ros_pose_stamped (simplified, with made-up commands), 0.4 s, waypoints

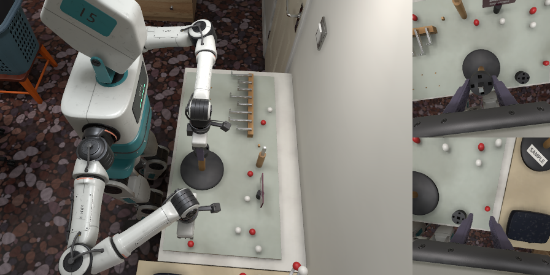R 336 -385 158, 0 0 -100, -1 -100 0, 45. L 357 -106 194, 0 0 -100, -1 -100 0, 58. Base. Camera 414 -648 1235, -4 50 -87, 100 6 0
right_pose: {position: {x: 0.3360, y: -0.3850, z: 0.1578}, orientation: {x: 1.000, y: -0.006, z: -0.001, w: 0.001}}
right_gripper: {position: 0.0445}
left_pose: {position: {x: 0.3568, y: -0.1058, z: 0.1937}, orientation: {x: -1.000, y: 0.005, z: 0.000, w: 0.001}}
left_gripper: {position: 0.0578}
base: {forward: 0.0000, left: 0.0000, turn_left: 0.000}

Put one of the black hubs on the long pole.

right_pose: {position: {x: 0.3358, y: -0.3850, z: 0.1580}, orientation: {x: 1.000, y: -0.006, z: -0.001, w: 0.001}}
left_pose: {position: {x: 0.3565, y: -0.1056, z: 0.1879}, orientation: {x: -1.000, y: 0.005, z: 0.000, w: 0.001}}
left_gripper: {position: 0.0758}
